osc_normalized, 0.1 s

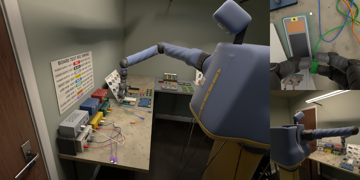R 705 -555 91, 1 1 -100, 40 92 1, 5, tips 0 -17 159, 15 8 161, -15 14 160. Base. Camera 532 770 739, 4 -92 -38, -100 -6 5

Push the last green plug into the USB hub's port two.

[-0.035, -0.051, 0.113, -0.002, 0.009, -0.015, 1.00, 0.000, 0.006, -0.006, 0.000, -0.007, -0.006, 0.000, -0.008, -0.006, 0.000, 0.000, 0.001]
